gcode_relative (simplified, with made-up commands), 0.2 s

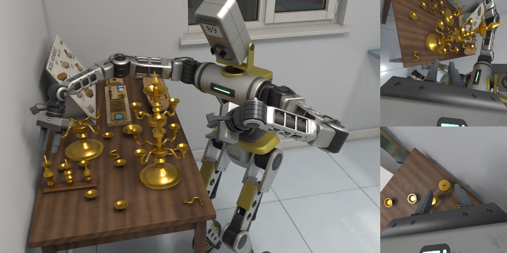R 664 -383 957, 48 14 -87, 27 -96 0, 53. L 409 185 1136, -12 -79 -61, -66 -39 64, 24. Base. Camera 1222 833 1743, -64 -58 -50, -67 75 -1

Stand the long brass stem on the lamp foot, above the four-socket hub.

T1 G91 G1 X3.7 Y0.9 Z-8.0
